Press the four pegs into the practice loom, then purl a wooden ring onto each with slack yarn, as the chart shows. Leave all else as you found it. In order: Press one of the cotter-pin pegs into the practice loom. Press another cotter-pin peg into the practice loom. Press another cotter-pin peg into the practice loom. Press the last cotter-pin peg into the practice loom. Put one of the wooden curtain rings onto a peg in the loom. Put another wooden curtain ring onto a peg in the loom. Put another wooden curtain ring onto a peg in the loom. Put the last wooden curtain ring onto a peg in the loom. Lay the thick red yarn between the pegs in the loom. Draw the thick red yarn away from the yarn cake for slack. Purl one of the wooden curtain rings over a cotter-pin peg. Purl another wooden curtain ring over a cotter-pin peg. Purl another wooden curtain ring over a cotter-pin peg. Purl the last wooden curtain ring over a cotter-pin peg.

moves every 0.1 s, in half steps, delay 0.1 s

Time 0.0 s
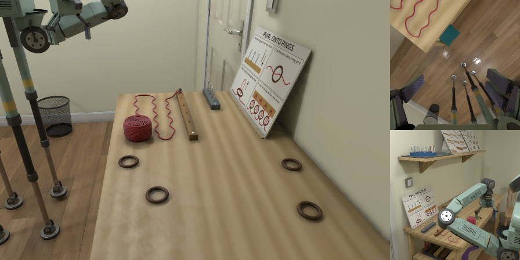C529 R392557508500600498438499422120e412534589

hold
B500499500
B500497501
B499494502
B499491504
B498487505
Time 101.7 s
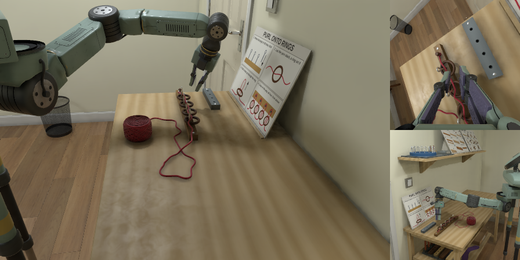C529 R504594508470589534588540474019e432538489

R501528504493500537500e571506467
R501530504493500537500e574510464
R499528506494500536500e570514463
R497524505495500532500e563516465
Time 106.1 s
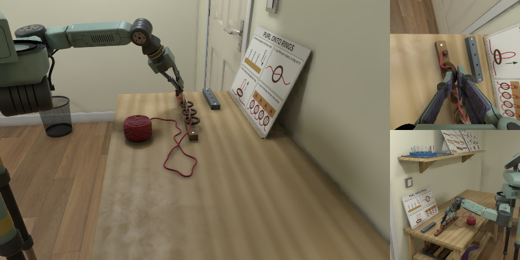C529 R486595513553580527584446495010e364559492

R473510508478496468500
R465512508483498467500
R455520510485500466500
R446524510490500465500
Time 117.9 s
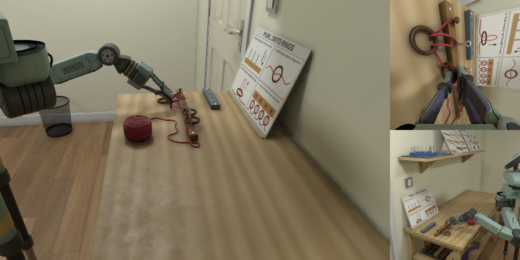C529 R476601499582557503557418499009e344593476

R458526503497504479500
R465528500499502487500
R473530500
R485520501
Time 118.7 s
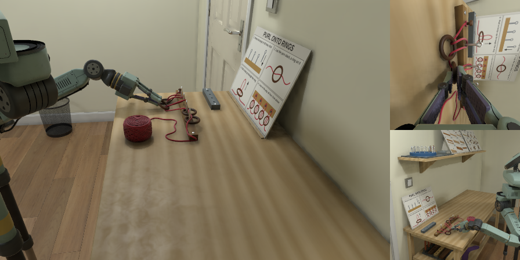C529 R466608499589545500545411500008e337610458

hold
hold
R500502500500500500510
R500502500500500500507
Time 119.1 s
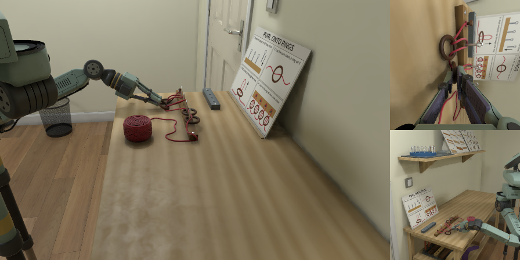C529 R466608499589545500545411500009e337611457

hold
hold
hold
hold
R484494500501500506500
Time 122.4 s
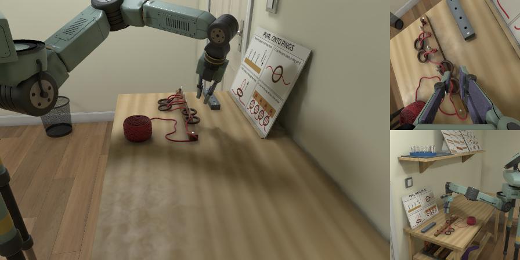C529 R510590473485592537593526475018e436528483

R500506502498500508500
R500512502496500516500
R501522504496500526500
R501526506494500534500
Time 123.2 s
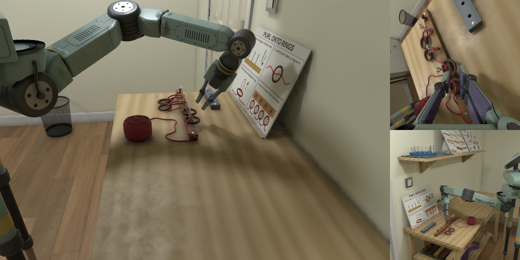C529 R510598474455584531580553473018e452535476

R499524506494500534500e553506457
R497522505496502528500e544500459
R492522506498502516500e522498476
R486526509501500506500
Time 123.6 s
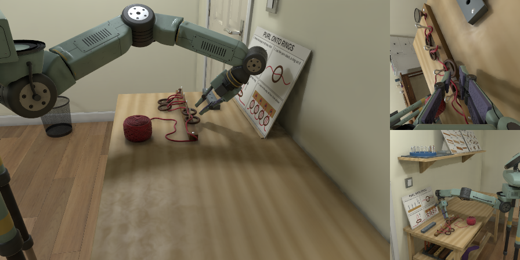C529 R510603476438573528567569470018e461536469

R481526510
R481522510
R487514505
hold
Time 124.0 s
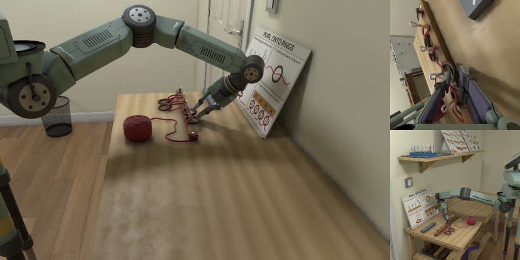C529 R506608477437572529566569471018e459537471

hold
R502500500500500500482
hold
hold
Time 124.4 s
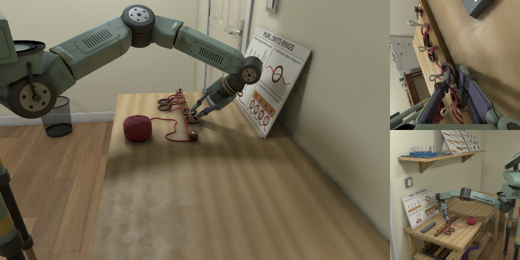C529 R506608477437572529566569471018e459537471

hold
hold
hold
hold
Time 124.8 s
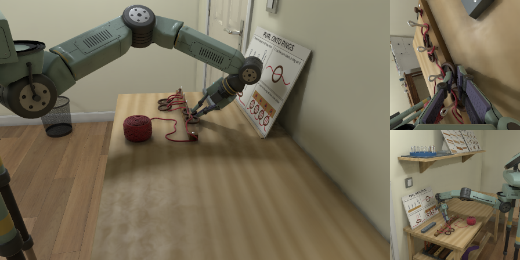C529 R506608478437572529566569471010e459537471

hold
R498496500500500492500
R496492499502500484500
R495486497504500472500
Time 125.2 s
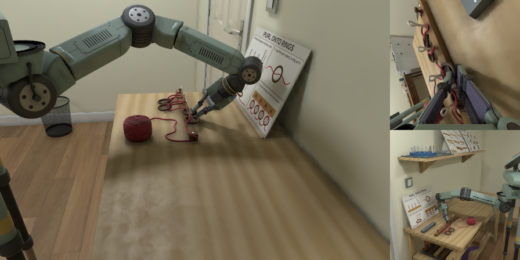C529 R506608478439574529568567471010e457534472

R493484496506500466500
R492482498507500463500e434460530
R492482498507500463500e430478537
R492484498505500462500e427490541
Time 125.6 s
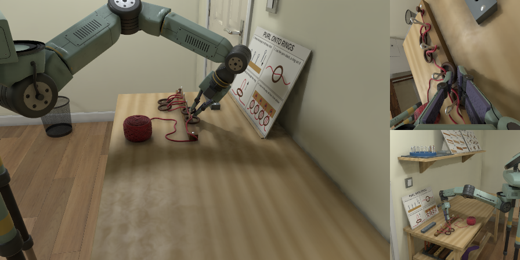C529 R505605477455583532580553473010e447527476

R492484498505500462500e428498539
R492484500507498463500e428504539
R492484500507498463500e430512537
R492486500506500464500e430520535
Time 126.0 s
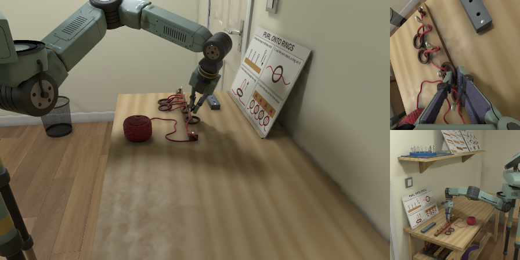C529 R503601477482591537593528476010e429527486

R490484500506500464500e428528535
R488484499507500463500e428536535
R485484501507500463500e427538533
R485486501505500462500e427532524
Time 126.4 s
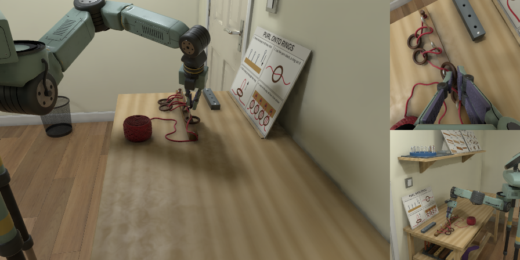C529 R501597476507591541597503476010e414534493

R484488500502498464500
R481492502496494464500
R479496503492492465500
R483498504485494468500
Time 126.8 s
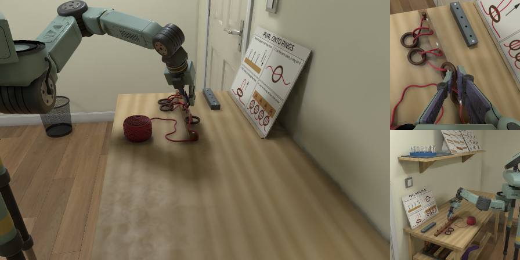C529 R497595477530586541595477479010e398539496

R483500504480496471500
R482502506476500472500
R482502506474502471500
R480504508474506471500
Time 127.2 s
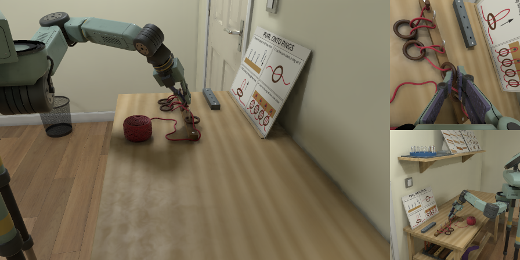C529 R493595478547583530588456485010e380552497

R480506508473510473500
R479508510475512476500
R477510509475514474500
R473514508479518475500
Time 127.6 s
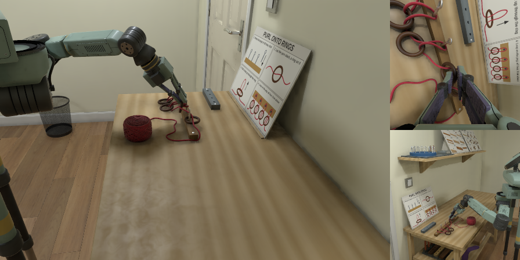C529 R489596479563577512578438490010e362570492

R469518509483522474500
R467520509486524472500
R467522509486522472500
R467520509485522474500
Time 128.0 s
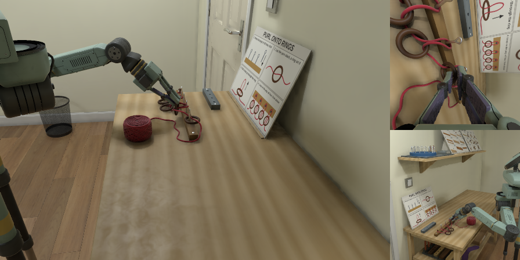C529 R483600481577563492562423487010e348591480

R468520507487522476500
R467520509490516479500
R465524508494508482500
R467528509
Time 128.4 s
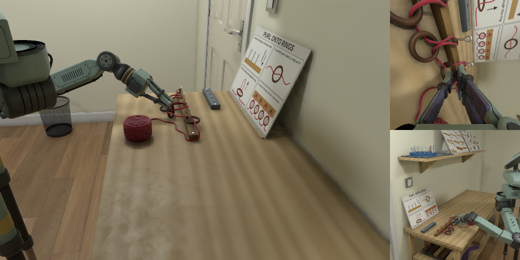C529 R476603483585548478546412488010e343607467

R474530506498502498500
R487520503
hold
hold
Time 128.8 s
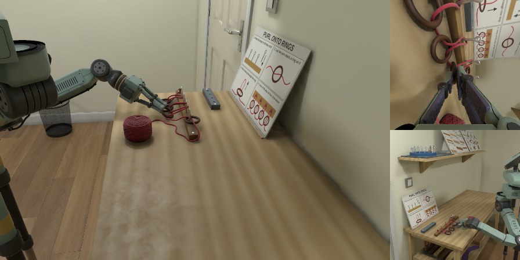C529 R472608484586545476543411488008e342611462

R500500500
hold
R500500500500500500510
R500500500500500500507
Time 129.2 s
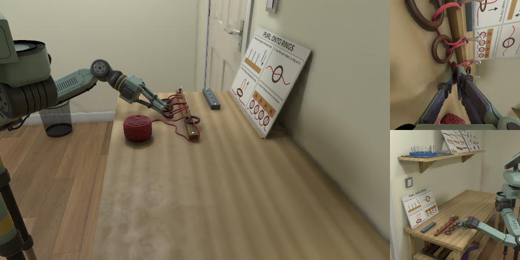C529 R472608484586545476543411488008e342611463

hold
hold
hold
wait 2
R485496505501500504500
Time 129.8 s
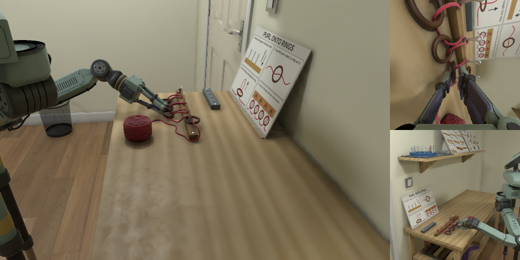C529 R472608484586545476543411488015e342611463

R472488508504500511500
R476476507506498520500
R489466502506500526500
R502458500509500533500
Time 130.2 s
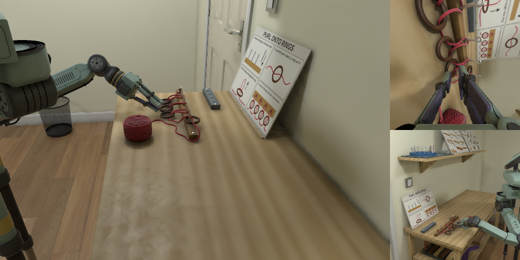C529 R468606485583552478550414486015e339605464

R506450499510500535500
R511450498510500537500
R513452497508500537503
R520462494503496533500
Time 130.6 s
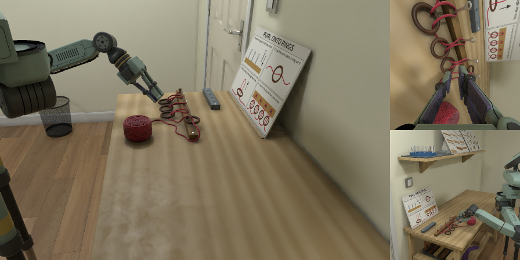C529 R468596485568571482569430481015e343581479

R524472493497488530500
R528484492490482526500
R533490491486476526500
R537496490484474523500
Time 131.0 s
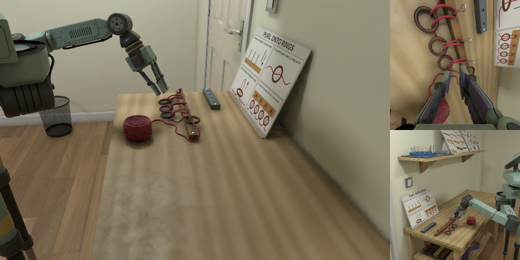C529 R474590483550585484585449490018e357557489

R541498491483474523500
R539502490483476521500
R540502489483474523500
R540500489484474523500
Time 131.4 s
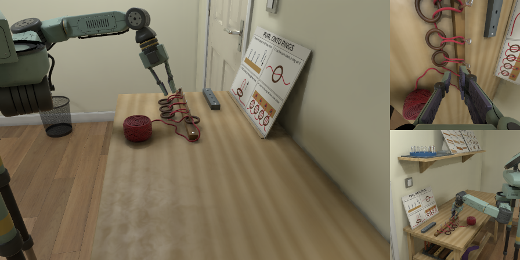C529 R481589482539590482592462509018e368550493

R541500489483474523500
R541502489483474523500
R541502491483476521500
R541500489484476523500
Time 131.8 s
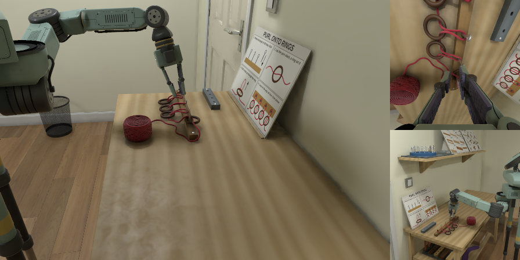C529 R490590479526593476593482532018e386541496

R540500489484476523500
R541500489483474523500
R541500489483474521500
R541500489484474523500
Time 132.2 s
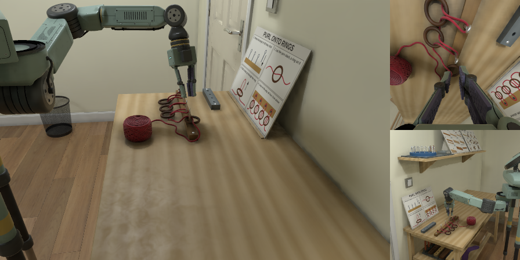C529 R498590477517594469588499547018e397539496

R540500489485476521500
R533500491486480517500
R524502493489484514500
R513500497
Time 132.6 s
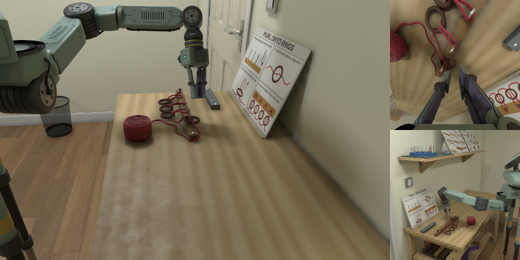C529 R506590475508591460577520561018e412538495

R504500499500496502500
hold
hold
hold
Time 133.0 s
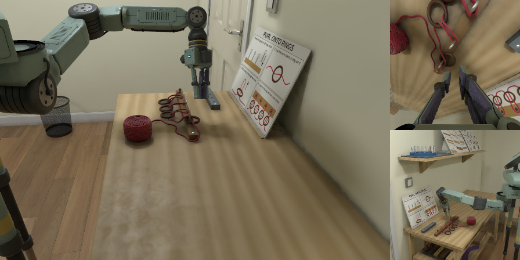C529 R507590475508591460574522563018e412538495

R502506500498500508500
R502514500496500516500
R504522499496500526500
R504526499494500534500
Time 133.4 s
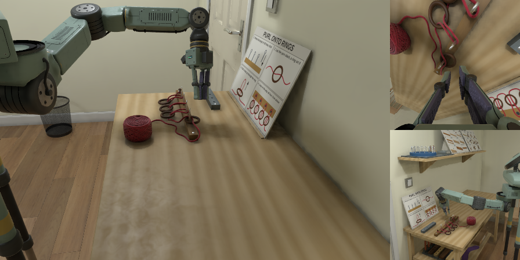C529 R507591475503591458573526563018e415538494

R505526497494500536500
R504528499494500536500
R504528499494502536500
R504528499493502537500
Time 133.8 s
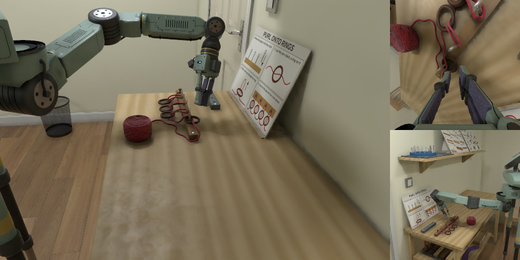C529 R508597475479586454563548561018e434543490

R503526497496500534500
R501522496497500530500
R495524493498500518500e533504483
R492526488
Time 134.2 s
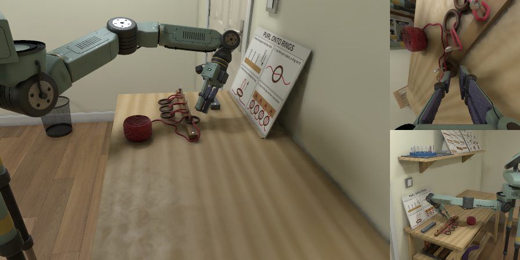C529 R509602474460577451550563559018e445548485

R489526485
R489524485500500500500
R492518492
hold
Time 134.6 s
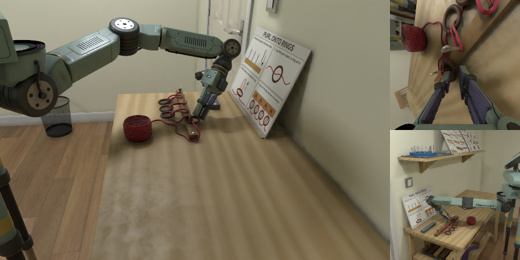C529 R507607471459577451550564558018e444548487

hold
R500498500500500500482
hold
hold
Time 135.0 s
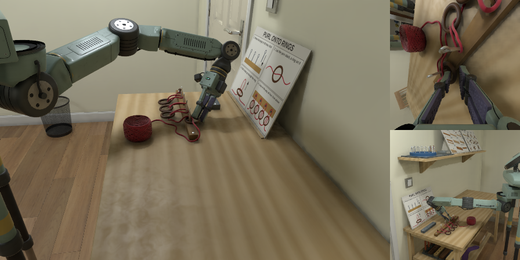C529 R506608471459577451549564558015e443548487

hold
hold
hold
hold
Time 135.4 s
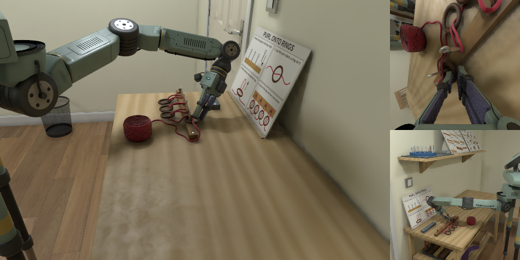C529 R506608471459577451549564558010e443548487

hold
R498498500502500492500
R496494499504500482500
R494488501504500472500
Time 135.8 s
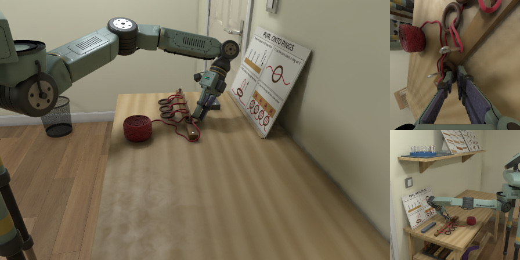C529 R506607471463579452553561559010e440546488

R491484502506500466500
R491482502507500463500
R492482500507500461500
R492484500505500460500
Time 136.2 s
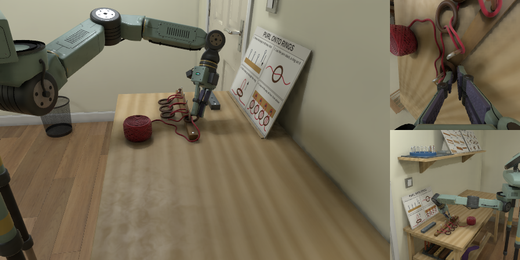C529 R505604471484589456567542562010e424540493

R492484498505500462500
R492484498505500462500
R492484498505500462500
R490484498507500463500
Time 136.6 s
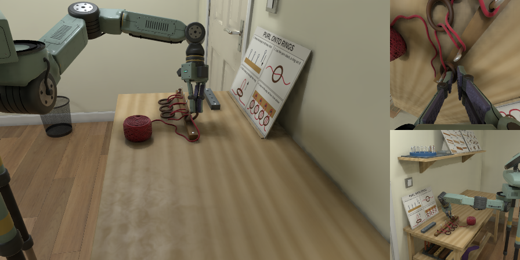C529 R503601471509591460575521563010e408537495

R490484498507498461500
R488484497505500462500
R486484497505500462500
R487486495508502463500
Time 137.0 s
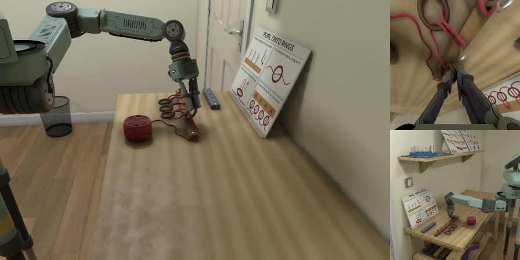C529 R501597470533587464577497563010e390539495

R485488494512504464500e423524495
R483492492516508467500
R483496492519510471500
R488496491524514475500
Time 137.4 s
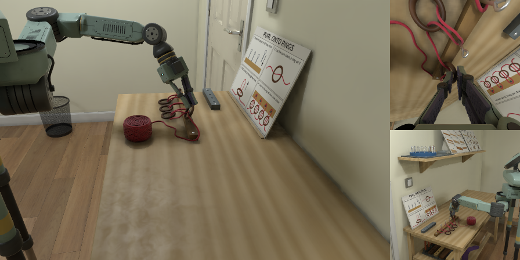C529 R498595469552581471576472558009e376542494

R490496491527518480500
R490500491529518482500
R488500491528518484500
R488502489526520483500
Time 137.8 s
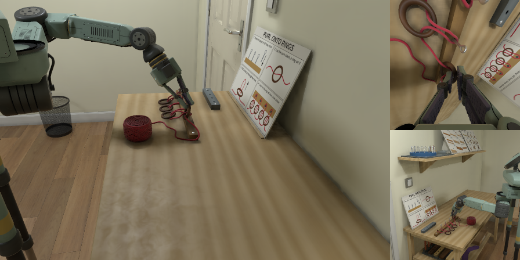C529 R496595467559578479577453543009e371542492

R490502490526522483500
R490504491527522481500
R488504491525522481500
R485506493523524481500
